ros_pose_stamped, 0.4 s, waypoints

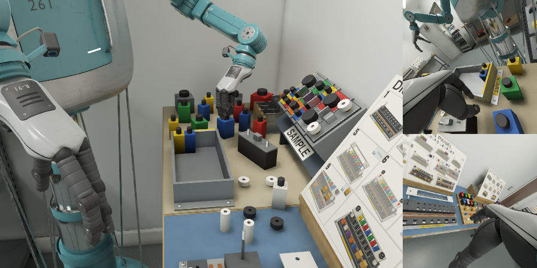R 508 -253 272, 0 0 -100, 100 0 0, 96, tips 15 -12 123, 21 106 124, 4 106 125. L 280 351 105, -2 -2 -100, -12 99 -2, 7, tips 15 -30 124, 15 -63 125, 7 -42 70. Base. Camera 814 -390 512, -57 68 -46, 77 64 -1
right_pose: {position: {x: 0.5076, y: -0.2533, z: 0.2724}, orientation: {x: 0.707, y: 0.707, z: 0.000, w: 0.000}}
right_gripper: {position: 0.0960}
right_thumb: {thumb_x: 0.0150, thumb_y: -0.0120, thumb_z: 0.1231}
right_index: {index_x: 0.0212, index_y: 0.1056, index_z: 0.1243}
right_middle: {middle_x: 0.0040, middle_y: 0.1063, middle_z: 0.1253}
left_pose: {position: {x: 0.2803, y: 0.3511, z: 0.1046}, orientation: {x: 0.058, y: -0.998, z: 0.011, w: 0.013}}
left_gripper: {position: 0.0070}
left_thumb: {thumb_x: 0.0150, thumb_y: -0.0303, thumb_z: 0.1243}
left_index: {index_x: 0.0155, index_y: -0.0632, index_z: 0.1253}
left_middle: {middle_x: 0.0065, middle_y: -0.0416, middle_z: 0.0705}
base: {forward: 0.0000, left: 0.0000, turn_left: 0.000}

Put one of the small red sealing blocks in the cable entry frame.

right_pose: {position: {x: 0.5075, y: -0.2534, z: 0.2723}, orientation: {x: 0.707, y: 0.707, z: 0.000, w: 0.000}}
left_pose: {position: {x: 0.3369, y: 0.4503, z: 0.1042}, orientation: {x: -0.010, y: -1.000, z: 0.001, w: 0.002}}
left_gripper: {position: 0.0068}
left_thumb: {thumb_x: 0.0151, thumb_y: -0.0300, thumb_z: 0.1243}
left_index: {index_x: 0.0157, index_y: -0.0636, index_z: 0.1253}
left_middle: {middle_x: 0.0063, middle_y: -0.0431, middle_z: 0.0734}
base: {forward: -0.0001, left: -0.0001, turn_left: 0.000}
